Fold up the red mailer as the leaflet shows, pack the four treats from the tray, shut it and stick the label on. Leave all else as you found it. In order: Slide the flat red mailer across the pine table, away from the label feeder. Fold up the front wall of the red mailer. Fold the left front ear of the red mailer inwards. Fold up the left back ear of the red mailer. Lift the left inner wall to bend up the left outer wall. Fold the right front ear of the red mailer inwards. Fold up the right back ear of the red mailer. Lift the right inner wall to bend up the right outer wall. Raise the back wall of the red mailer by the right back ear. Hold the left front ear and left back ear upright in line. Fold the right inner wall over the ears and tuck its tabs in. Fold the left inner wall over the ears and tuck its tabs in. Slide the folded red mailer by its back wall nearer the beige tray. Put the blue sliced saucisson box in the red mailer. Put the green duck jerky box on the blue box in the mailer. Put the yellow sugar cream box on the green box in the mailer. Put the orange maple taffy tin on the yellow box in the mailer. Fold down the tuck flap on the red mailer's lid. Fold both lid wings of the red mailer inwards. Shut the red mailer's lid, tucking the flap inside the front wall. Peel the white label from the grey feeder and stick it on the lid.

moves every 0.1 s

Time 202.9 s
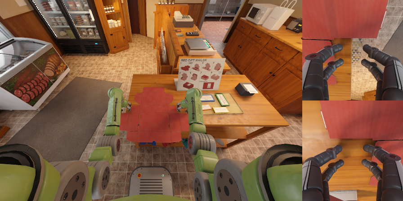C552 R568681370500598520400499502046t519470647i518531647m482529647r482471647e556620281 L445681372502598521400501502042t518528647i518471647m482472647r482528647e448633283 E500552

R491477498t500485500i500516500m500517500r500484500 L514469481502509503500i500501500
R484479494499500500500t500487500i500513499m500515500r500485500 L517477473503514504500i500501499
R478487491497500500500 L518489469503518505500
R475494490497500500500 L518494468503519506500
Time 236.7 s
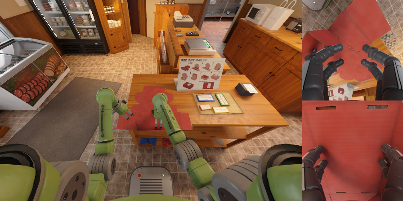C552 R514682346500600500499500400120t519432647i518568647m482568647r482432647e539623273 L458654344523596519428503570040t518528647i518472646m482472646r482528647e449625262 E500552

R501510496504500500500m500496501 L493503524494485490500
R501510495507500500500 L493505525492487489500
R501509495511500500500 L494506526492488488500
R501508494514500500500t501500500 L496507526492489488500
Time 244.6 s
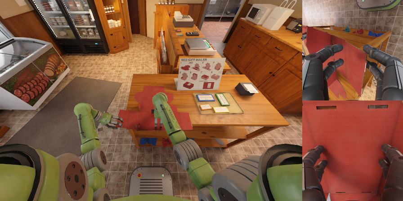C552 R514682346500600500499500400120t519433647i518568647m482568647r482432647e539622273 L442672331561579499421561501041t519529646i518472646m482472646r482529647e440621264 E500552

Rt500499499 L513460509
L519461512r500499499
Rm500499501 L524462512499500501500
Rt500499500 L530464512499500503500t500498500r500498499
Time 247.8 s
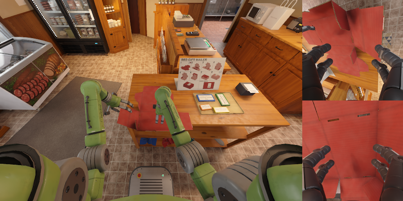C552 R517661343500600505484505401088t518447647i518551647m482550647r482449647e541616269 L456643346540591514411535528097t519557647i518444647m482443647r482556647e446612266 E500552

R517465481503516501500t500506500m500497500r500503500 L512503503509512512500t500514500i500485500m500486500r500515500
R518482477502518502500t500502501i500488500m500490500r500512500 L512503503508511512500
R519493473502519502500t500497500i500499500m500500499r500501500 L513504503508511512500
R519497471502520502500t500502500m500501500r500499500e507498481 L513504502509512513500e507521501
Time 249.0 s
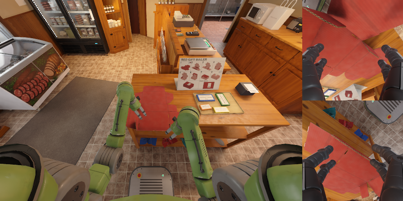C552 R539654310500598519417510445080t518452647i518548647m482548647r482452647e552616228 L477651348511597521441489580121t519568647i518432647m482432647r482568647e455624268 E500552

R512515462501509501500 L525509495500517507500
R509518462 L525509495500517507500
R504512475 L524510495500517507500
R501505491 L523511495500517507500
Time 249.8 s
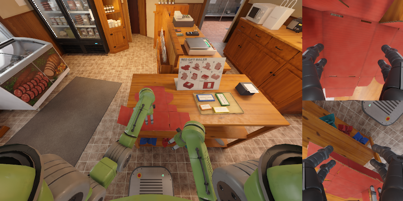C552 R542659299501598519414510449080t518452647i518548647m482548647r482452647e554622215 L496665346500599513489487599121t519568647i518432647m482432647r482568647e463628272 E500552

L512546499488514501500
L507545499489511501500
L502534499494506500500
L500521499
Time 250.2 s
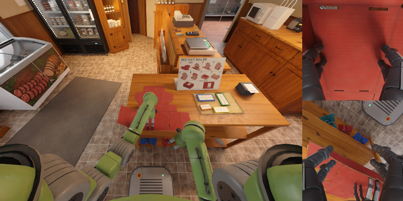C552 R542659298501598519414510449080t518452647i518548647m482548647r482452647e554622214 L498681345500600500502500600121t519568647i518432647m482432647r482568647e466630276 E500552

L499512499500500499500
L499510498
L499510498500500500500
R500500501 Li500502501
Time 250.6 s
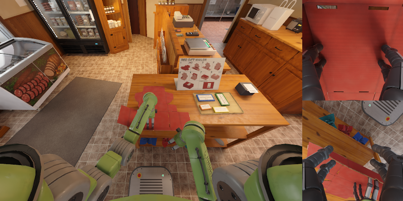C552 R542659299501598519414510449080t518452647i518548647m482548647r482452647e554622216 L499682347500600501502499600121t519568647i518430646m482431646r482568647e466631278 E500552

hold
Lt499500499i500503501m500502501
Lm500503501
Li500504501
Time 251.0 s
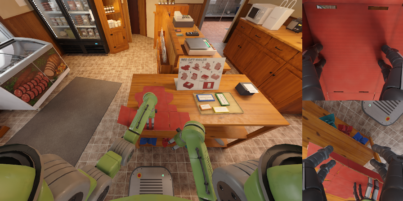C552 R542659299501598519414510449080t518452647i518548647m482548647r482452647e554622215 L499682346500600500502500600122t518568646i518430646m482430646r482568646e466631278 E500552

R499501502
Li500505501m500504501
Li500505502
hold
Lt499500501i500506502m500504502
Li500506502
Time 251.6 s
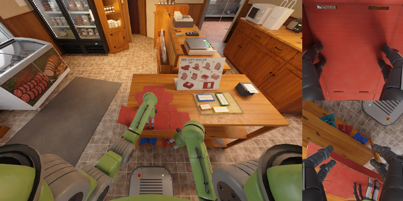C552 R542660299501598519414510449080t518452647i518548647m482548647r482452647e554622216 L499682346500600500502500600122t518568646i518430646m482431646r482568646e466631278 E500552

R500514504e499512502 L499510497t500500501m500505502r500499500e499503496
R500535507e499511502 L499511497i500507503e498504496
R501548508
R501550506 L499512498
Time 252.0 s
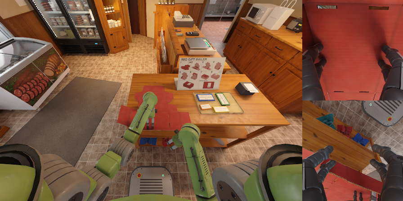C552 R542673301501598518414510449080t518452647i518548647m482548647r482452647e554625216 L499681346500600500502500600122t518569647i518431647m482431646r482568646e466630278 E500552

R501535508501498500500 L499513498i500507502m500505502r500499501
R502513514501494499500 L498514498
R504497519500490498500 Lt500499500
R506493520500486497500 Li500508502
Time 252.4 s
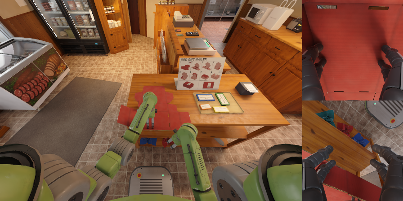C552 R543678307500598519420512441080t518452647i518548647m482548647r482452647e552629220 L499681347500600500502500600122t518568647i518431646m482431647r482568647e466630279 E500552

R507493519500484497500
R506493518500482497500 Lm500506501
R503493517500481496500 Li500509502
R501493518500480496500 Lm500507502
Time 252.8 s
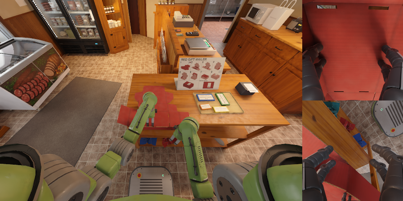C552 R545675314500598519439515422080t518452647i518548647m482548647r482452647e550631226 L499681347500600500502500600122t518568646i518431646m482431646r482568647e466630278 E500552

R498494518500480496500
R495496518500480496500 Li500510503
R492497516500479495500
R490498514500479495500
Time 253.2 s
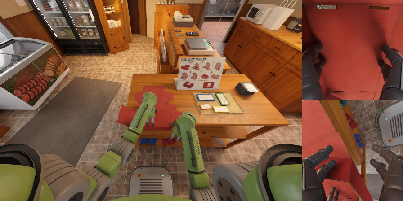C552 R544674319500598519461518410080t518452647i518548647m482548647r482452647e550632234 L499681347501600500502500600122t518568646i518431646m482431646r482568647e466630278 E500552

R488500511500480496500
R486501509500482497500 Li500511504m500508503
R484501506499484497500
R483501503499486497500 Lt500498501
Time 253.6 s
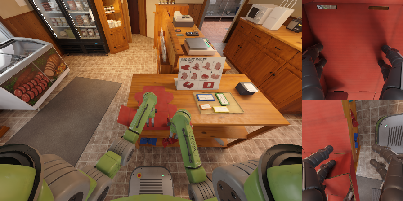C552 R537674322501598519490519402080t518452647i518548647m482548647r482452647e550633238 L499681347500600500502500600122t518568646i518431646m482431647r482568647e466630278 E500552

R483502499500489498500 Li500512503m500508502
R483503497500494499500
R484504495
R486505494500499500500 Li500512503
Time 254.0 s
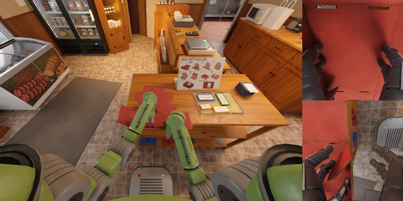C552 R531674321501598519498519402080t518452647i518548647m482548647r482451646e551633238 L499681347500600500502500600122t518569647i518431646m482431647r482568647e466630278 E500552

R488505494 Lm500508502
R490504495r500501500 Li500513503m500509502
R492503496 Lr500499500
R495503498
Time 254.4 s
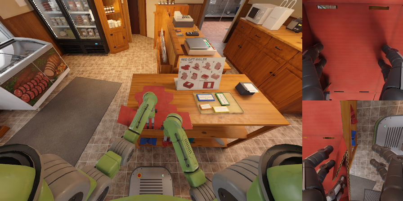C552 R527676318501598520498520402080t518452647i518548647m482548647r482451646e552634236 L499681347500600500502500600122t518569647i518431646m482432646r482568646e466630278 E500552

R497502499
R499501501 Lt500497501
R504498504r500502501 L498513498i500513504
R512493509 L498511498i500514504r500498501
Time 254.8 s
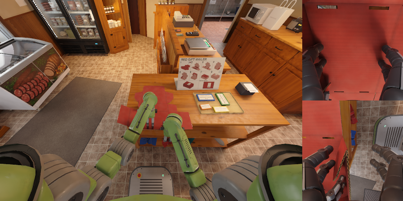C552 R527676318500598520498520402080t518452647i518548647m482548647r482451647e552634236 L499681347500600500502500600122t518569647i518431646m482432646r482569646e466630278 E500552

R518484508 L498510498
R519476502r500502500 Lt500496501
R517466493 Li500514503
R514459486e499492496 Lm500508503e498504496
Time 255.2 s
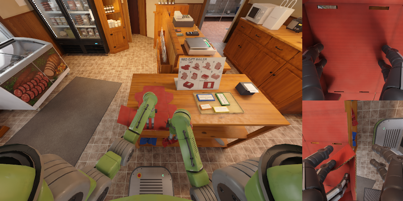C552 R535664317500598520498520402080t518452647i518548647m482548647r482453647e551631235 L499681346500600500502500600122t518569646i518431647m482432646r482569646e466630278 E500552

R509466487r500500499
R504483494 Lr500497501
Rr500499500 Lt500495501
hold
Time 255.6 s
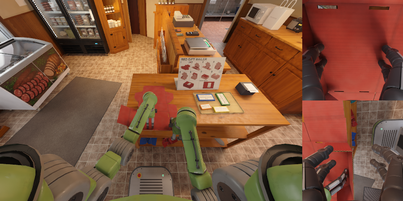C552 R537657314500598520498520402080t518452647i518548647m482548647r482452647e551629235 L499681346500600500502500600120t518569646i518433647m482432647r482569646e466629278 E500552

hold
Lm500508502r500497501
Lt500495501
hold
R500500501t500501500i500498500m500498500r500501500 Lr500496501
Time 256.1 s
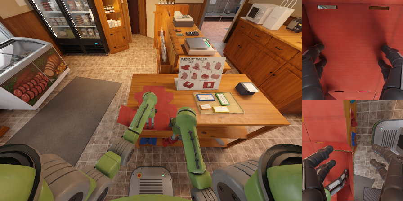C552 R537657314500598519498519402080t518452647i518548647m482548647r482452647e551629235 L499681346500600500502500600120t518568646i518433647m482432647r482569646e466629278 E500552

R502499509498506500500t500507500i500493500m500493500r500507500 Li500512503m500507501
R505498520495514501500t500511500i500488500m500488500r500511500
R507498527494518501500t500510500i500488500m500488500r500512500
R508498529494519501500t500510500i500488500m500488500r500512500e494482533 Le498505496
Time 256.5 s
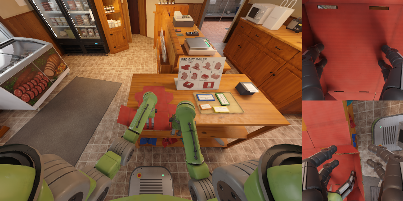C552 R539656321502599514483514402060t518462647i518538647m482538647r482461647e549625243 L499681346500600500502500600119t518568646i518432647m482433647r482568646e466629278 E500552

R508497528494519501500t500501500i500498500m500498500r500502500
R508497527494519501500t500509498i500488498m500488498r500512498 Lt500496502m500506502
R508498527494519500500t500504500i500496500m500496500r500504500 Li500512503
R508498527494519500500t500505500i500496500m500496500r500505500 Lm500505502
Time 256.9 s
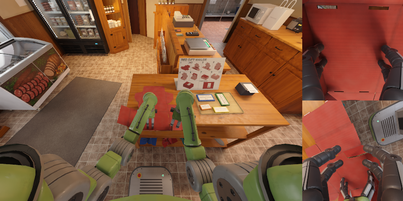C552 R543656331503600503457504410042t518470646i518528646m482528646r482471646e548619257 L499682346500600500502500600119t518568647i518432647m482433647r482568647e466630278 E500552

R509498527494519500500t500504500i500494499m500494499r500506499
R509499527495519501500t500513497i500481495m500481495r500519495 Lr500497501
R509500527496518503500t500501500i500501500m500501500r500499500
R509501525497517506500i500506502m500506502 Lm500505502
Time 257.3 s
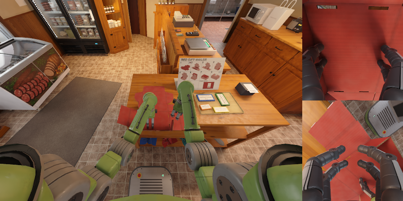C552 R547656342501600494434496425024t518478645i518518644m482518644r482482644e548612271 L499681346500600500502500600119t518567647i518432647m482433647r482567647e466630278 E500552

R510501524498516509500 L499510497503500500500r500498501
R511502522500516511500 L499509496506500500500t500497501m500504502
R512503521501515513500 L498509495509500500500t500498500
R512503520501515513500 L498508495513499500500m500505501r500499500
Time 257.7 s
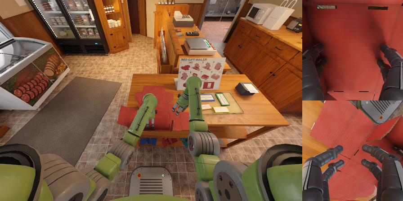C552 R551657351484599494420484442039t518473646i518527647m482527647r482472646e553609280 L499681346500600506502494600118t518566647i518432647m482432647r482566647e465632274 E500552

R512503520501515513500 L498508495514499500500t500499500
R511504521501515513500 L498508495514500500500r500501500
R510506521501515513500 L498508496512500500500i500511503m500504501
R510508521501515513500 L498509497510500500500t500499500
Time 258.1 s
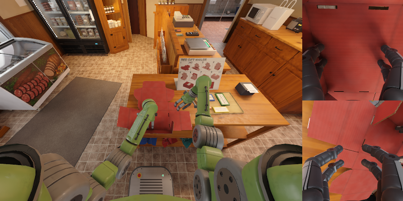C552 R555658360465594500414468460039t518473646i518527647m482527647r482472646e559608287 L498680345500597522502478597118t519567647i518433647m482433647r482568647e462636266 E500552

R508511521501515513500
R507515521500515513500 L498510500
R502528523498514513500 Lt500499500m500502501
R497541525496512514500 Li500509503
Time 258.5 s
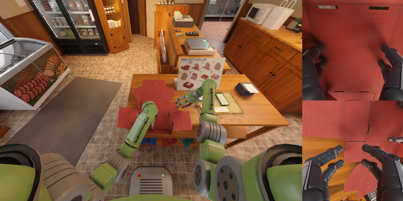C552 R557665369449585508415451478039t518473646i518528647m482527647r482472646e565610292 L499680345500597526502474597118t519567647i518433647m482434647r482568647e461637264 E500552

R489534518497508510500 Lr500499500
R482516508 Lm500501501
R478502501 Lt500501500
R477498499 Li500510502
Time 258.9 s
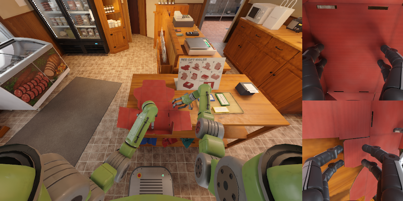C552 R551673374442581509419443485039t518473646i518528647m482527647r482472646e565612295 L498680345500597526503474597118t519567647i518432647m482432647r482567647e461637264 E500552

R485493498 Lr500501500
R493487497 Lt500501500i500509502
R498482496501500501500 Lm500501500
R497481495501501501500 Li500508502
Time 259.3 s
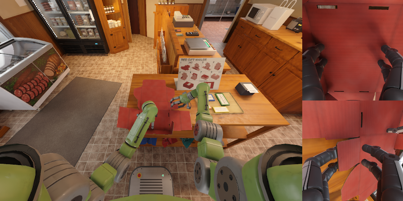C552 R548668372442581510419443485040t518472647i518528647m482527647r482472646e563612293 L498680345501597526503474597119t519567647i518433647m482433647r482568647e461637264 E500552

R493483496500502501500t501501500 L498511501500499500500t500501500
R489487499498503501500 L498512501497499500500
R486491503496503500500 L498512502493500500500i500507502m500500501
R483495506494503500500r500501500 L498512503491500500500m500499500
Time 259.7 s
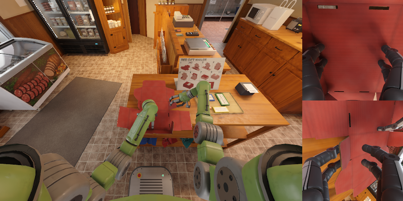C552 R544662372442580511419443489040t519471647i518528647m482527647r482471646e561611291 L499680345500598520503480598119t519568647i518433647m482434647r482568646e462636267 E500552

R479499508493503498500t500501500 L498513502490499500500
R476501509494504496500 L498513501490499500500t500501500
R474503508494503495500r500502500 L498513500492500500500
R474505506494501495500t499501500 L498512499494500500500i500507503
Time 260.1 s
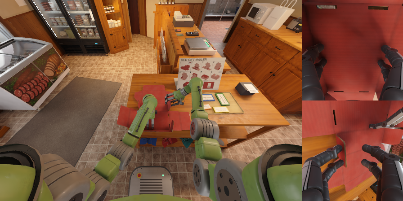C552 R535663374446584506416446498040t519471647i518528647m482527647r482471647e557608295 L498681346500600505503495600120t519568647i518432646m482432646r482568647e465632274 E500552

R474508504494500495500r500502500 L498511498496499500500
R474509503496500495500t499502500 L498511498497499500500
R475510502498500494500
R477511500499500494500 Lt500501500
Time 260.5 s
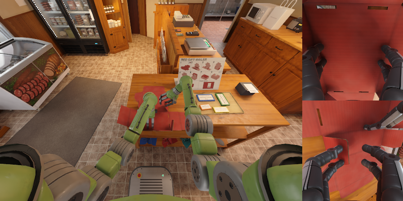C552 R526666376451587501413451501039t518472647i518528647m482527647r482472647e551607298 L498681346500600500502500600120t519568647i518432647m482432647r482568646e466630277 E500552

R481512500500500495500t500499500 Li500508502
R485513500500500496500
R488512500
R492509500
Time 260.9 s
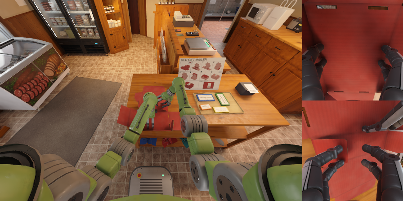C552 R519671376457590500410457502040t518472647i518528647m482527647r482472647e547608299 L499682346500600500502500600120t519568647i518432647m482432647r482568646e466630277 E500552

R495505500
hold
hold
hold
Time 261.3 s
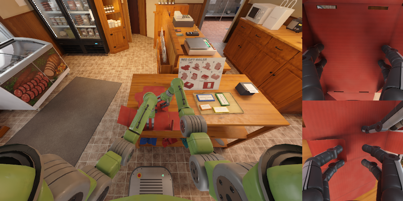C552 R517673376457590500410457502040t518472647i518528647m482527647r482473647e547609299 L499682346500600500502500600120t519568647i518432647m482432647r482568646e466630277 E500552

R508492501500500502500t501500500r500499500
R517483501500500504500 Lr500499501
R524477501500500505500 Li500507502
R527477499500500506500
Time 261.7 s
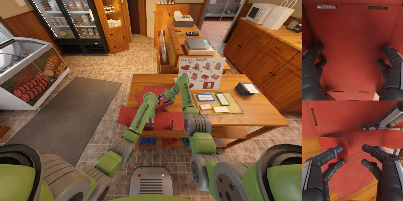C552 R525665376452588501412452502040t519472647i518528647m482527647r482472647e550607299 L499681346500600500502500600120t519568647i518432647m482432647r482568647e466630277 E500552

R529472499500500507500
R531468497500500506500
R533475483501501504500 Lt499500499
R534489467502501501500e512508467 Lr500499500
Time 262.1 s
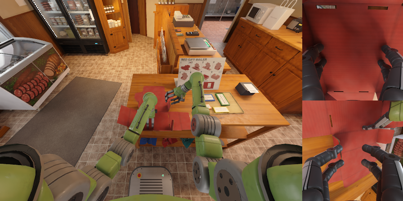C552 R538655371446584503416446502040t519472647i518528647m482527647r482472647e557603296 L499681346500600500502500600121t518568646i518432646m482432646r482568647e466630277 E500552

R535497458502501500500
R535497457502502500500
R536501458502501500500 Lt501500501
R536506459501501500500e506509467
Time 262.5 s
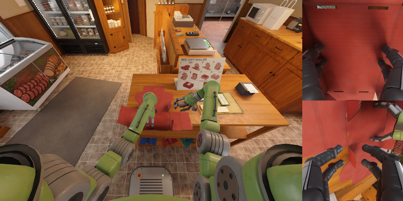C552 R553654354446584508416446501040t519472647i518528647m482527647r482472647e560607279 L499682346500600500502500600121t518569646i518432647m482432647r482568646e466630278 E500552

R537513462499500501500e508511476
R538519465498498503500e510509485
R538525467497497504500
R537528469496498505500 Lt501499500
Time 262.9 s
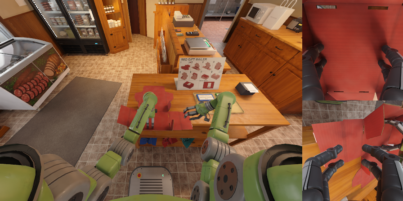C552 R568661340442581505418442501040t519472647i518528647m482527647r482472647e564610271 L499681346500600500502500600121t518569647i518432647m482432647r482568646e466630278 E500552

R535532471496498505500
R532534474497498504500
R520542479
R508545486 Lr500499501
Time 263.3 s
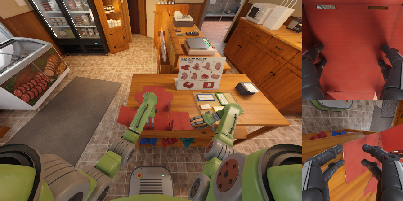C552 R579677330438578501422437502040t519472647i518528647m482527647r482472647e570615271 L498681346500600500502500600121t519568646i518432646m482432646r482568646e466630278 E500552

R493532493 Li500508502
R484513498500500499500 Lt500499500
R478501500
R478497500
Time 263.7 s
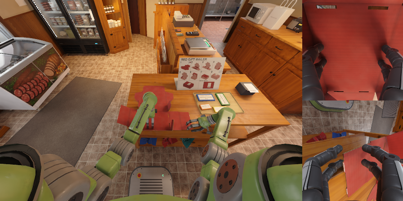C552 R573683329438579501421438502040t519472647i518528647m482527647r482472647e567620268 L498681346500600500502500600120t519568646i518432646m482432646r482568647e466630278 E500552

R485489501
R492481501 Lr500498501
R496471501 Lt499499501
R494464502
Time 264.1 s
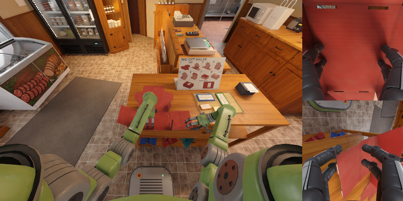C552 R570675329438579501421438502041t519471647i518528647m482527647r482472647e564617266 L498681346500600500502500600120t519568646i518432646m482432647r482568647e466630278 E500552

R489460506t499501499
R485460510e496483502
R479461512r500501500e495490503
R475462513500499499500e493496503 Le498504496
